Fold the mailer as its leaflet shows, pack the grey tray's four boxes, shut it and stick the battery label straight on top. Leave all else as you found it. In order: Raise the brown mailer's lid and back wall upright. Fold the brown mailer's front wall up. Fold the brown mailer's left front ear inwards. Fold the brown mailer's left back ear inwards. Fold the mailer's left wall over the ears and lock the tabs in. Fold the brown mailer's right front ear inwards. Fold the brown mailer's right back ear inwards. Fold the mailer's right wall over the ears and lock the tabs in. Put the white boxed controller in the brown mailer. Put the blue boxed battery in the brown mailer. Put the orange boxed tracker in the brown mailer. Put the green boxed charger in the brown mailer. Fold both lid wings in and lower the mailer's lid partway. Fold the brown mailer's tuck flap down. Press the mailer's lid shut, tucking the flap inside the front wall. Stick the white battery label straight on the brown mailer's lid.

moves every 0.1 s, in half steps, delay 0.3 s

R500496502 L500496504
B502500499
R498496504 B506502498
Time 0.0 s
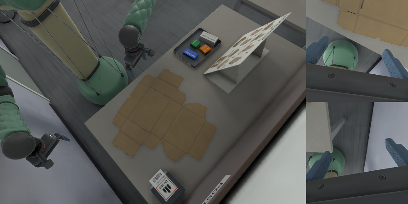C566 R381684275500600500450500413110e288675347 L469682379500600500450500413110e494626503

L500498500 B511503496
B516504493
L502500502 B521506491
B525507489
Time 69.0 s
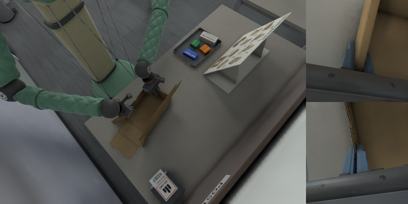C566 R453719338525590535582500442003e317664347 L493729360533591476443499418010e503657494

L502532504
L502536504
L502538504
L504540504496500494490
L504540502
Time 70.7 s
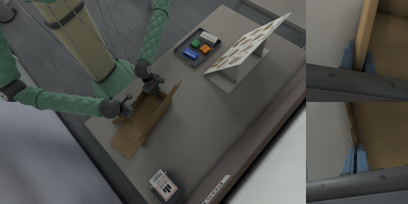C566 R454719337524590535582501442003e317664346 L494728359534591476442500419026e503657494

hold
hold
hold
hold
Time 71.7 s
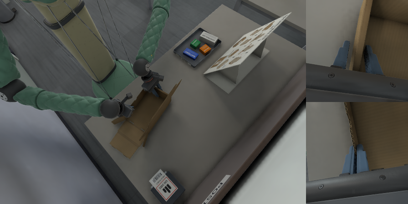C566 R453719338524590535582500443003e317664346 L494724360536590474441500419030e505656495

R488460488500502500475e500494490 L477442467517500524500e506480430
R476446481504508504500e492492488 L463472445516500520500e484492410
R466442479508516508500 L452502431514500518500e464500401
R464458485512524510500 L463544453512500514500e460508427
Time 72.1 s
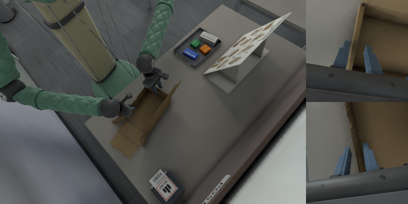C566 R453718337524591535582500443025e316663346 L492710358520597485441499419033e509652490

R464478495516530512500 L482578484510500514500e463514461
R466488501516530512500 L496584504508500512500
R464486499516532514500 L504574510506500508500
R462488497514532516500 L508564510
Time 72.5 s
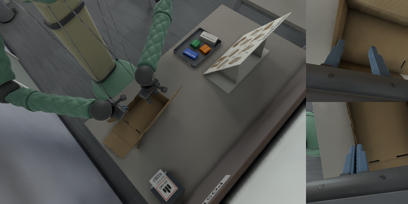C566 R447707333524590537575508434002e311661344 L484711346507600496441500419050e503651473

R466492497516532514500 L504558506
R480494498510520508500 L500520500
R494496502
hold
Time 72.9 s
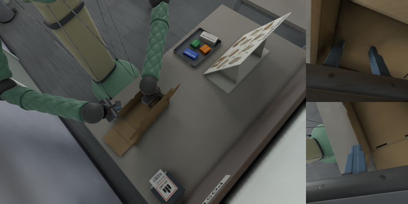C566 R439705332524588542555523420000e306661348 L484727346500600501441501419050e498655470

hold
R494496504502506502500 L486494502500512500500
R486498506506512504500 L474492501500522500500
R478498507508518506500 L478496501500516500500
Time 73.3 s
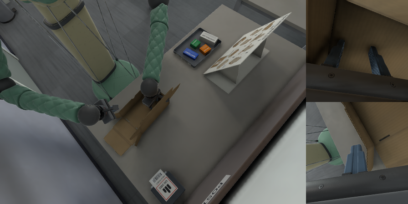C566 R437705332525587543547528416000e304661350 L484730346500600500441500419050e497655470

R474498507510524508500 L492502502
R470500509514530510500 L500504502
R470502509514530510500 L500506504
R470504507514530510500 L500506504
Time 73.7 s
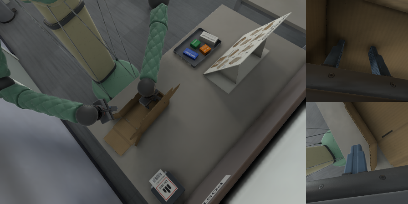C566 R434705332526586544539533414000e301661352 L480730346500600500433500426050e497655470

R470506505514530512500 L500506502
R472508505514530512500e491512534 L500510502
R472510503514530510500 L500514502
R474514499514530510500
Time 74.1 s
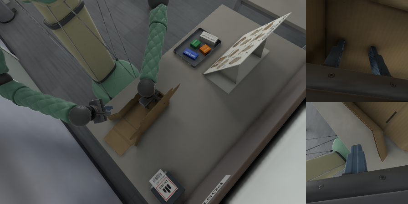C566 R427705334530583547516544412000e295662359 L480731346500600500433500426050e497655470

R478518495514530510500
R480520496514530512500
R482522496514530512500
R488522494512530510500
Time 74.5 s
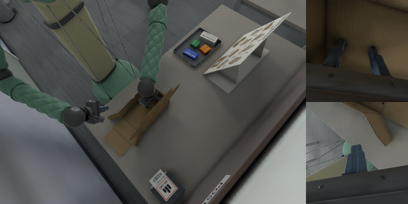C566 R421708334534581548493554416000e291664367 L480731346500600500433500426050e496655469

R492524492512530510500
R498526490514528510500
R502524492512526510500e523518523
R502518494508522508500
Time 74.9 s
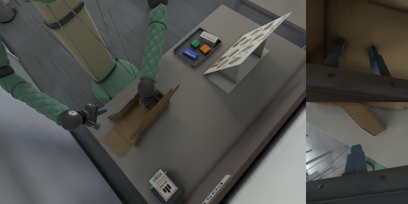C566 R417713332538579549469560427000e290666373 L480731346500600500433500426050e496655469

R502512496506516504500
hold
R500500500500502502500
hold
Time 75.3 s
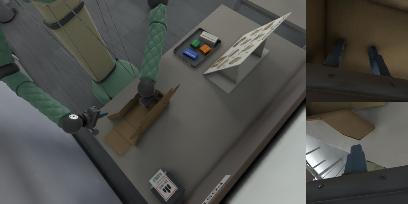C566 R417719330542577548451564440000e293669379 L480731346500600500433500426050e496655469

hold
R508500482
R519502460
R531500449
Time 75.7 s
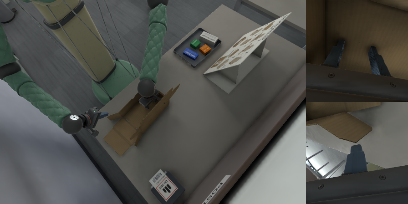C566 R418720330543577547448564443000e294669380 L480731346500600500433500426050e496655469

R541500449
R547500457
R549502467
R552502479
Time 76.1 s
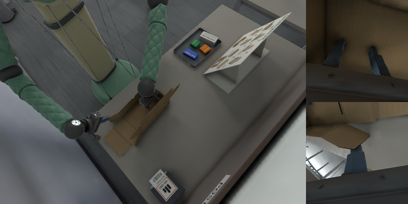C566 R421721322543577547448564443000e299670374 L480731346500600500433500426050e496655469

R554502489
R554504501
R554504511e554514497
R549504523500498502500
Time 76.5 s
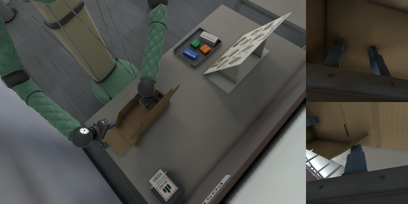C566 R432722314543577548449564443000e310671366 L480731346500600500433500426050e496655469

R545506531502496504500
R535508537508490510500
R527506541512484516500
R525504547514482520500
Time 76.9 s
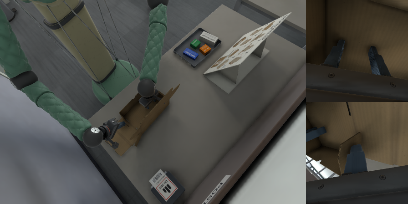C566 R444723316542577548448564442000e320674366 L480731346500600500433500426050e496655469

R521504552514482520500
R511504548510484516500
R499502538508488514500
R495500526506492510500
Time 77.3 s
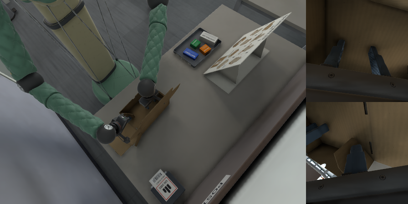C566 R451725325527577558447562442000e330674361 L480731346500600500433500426050e496655469

R496498518
R496498510502498502500
R498498502500500500500
R502498482496506494500
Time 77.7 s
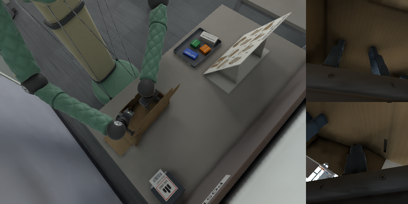C566 R452726333513575564446560441000e335674360 L480731346500600500433500426050e496655469

R503498464492512486500
R495498452488516482500
R483498448485520478500
R475498451485522478500
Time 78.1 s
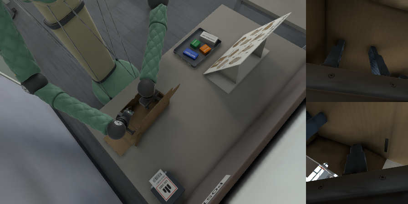C566 R452726332515575564446561441000e334674360 L480731346500600500433500426050e496655469

R471498459486520480500
R465496465490512486500e468502519
R463494469
R485478468498502498500
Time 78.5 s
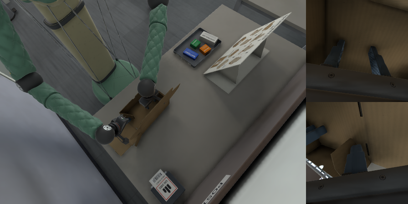C566 R449727321535577553448563443000e325674363 L480731346500600500433500426050e496655469

R511460462
R529446457
R537434447
R541436443
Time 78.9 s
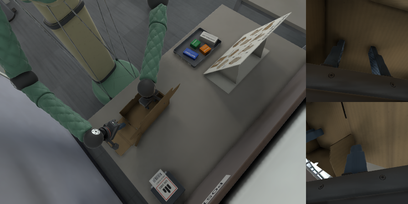C566 R443725313543577547449564443000e319673365 L480731346500600500433500426050e496655469

R545444437
R550460431
R554478427
R552502433
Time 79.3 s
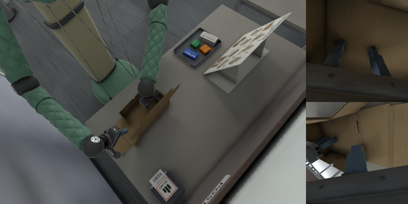C566 R450712302543577547449564443000e327671355 L480731346500600500433500426050e496655469

R545522441
R525542471
R502550496
R484534518
